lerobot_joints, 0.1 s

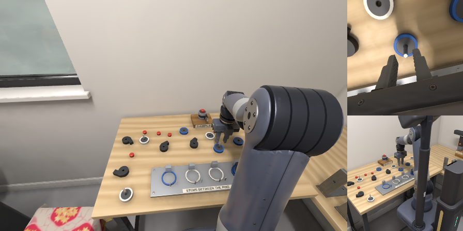R joints 17 24 87 0 68 -16, 466 -120 69, 0 1 -100, -1 -100 -1, 28. Torso joints 366. Base. Camera 27 146 584, 78 -7 -62, -9 -100 0
{"j1.pos": 16.7, "j2.pos": 24.3, "j3.pos": 87.4, "j4.pos": 0.3, "j5.pos": 68.5, "j6.pos": -16.3, "grip.pos": 25, "t1.pos": 365.5, "forward.pos": 0.0, "left.pos": 0.0, "turn_left.pos": 0.0}

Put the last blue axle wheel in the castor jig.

{"j1.pos": 16.8, "j2.pos": 25.6, "j3.pos": 89.1, "j4.pos": 0.3, "j5.pos": 65.5, "j6.pos": -16.4, "grip.pos": 25, "t1.pos": 365.5, "forward.pos": 0.0, "left.pos": 0.0, "turn_left.pos": 0.0}
